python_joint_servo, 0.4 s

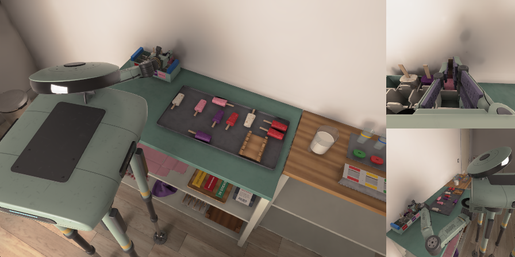R joints -59 84 84 120 -24 -53 113, 876 -52 129, 94 -20 -26, -21 -98 0, 9. Torso joints 618. Base. Camera -385 -463 1124, 60 12 -79, 22 -98 2
arm.servo_j([-1.037, 1.467, 1.462, 2.101, -0.422, -0.933, 1.972])
arm.gripper.move(0.009)
torso.move(0.618)
base.move(0.000, 0.000, 0.000)

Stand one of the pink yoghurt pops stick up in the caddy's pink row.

arm.servo_j([-1.038, 1.438, 1.489, 2.101, -0.382, -0.927, 1.965])
arm.gripper.move(0.007)
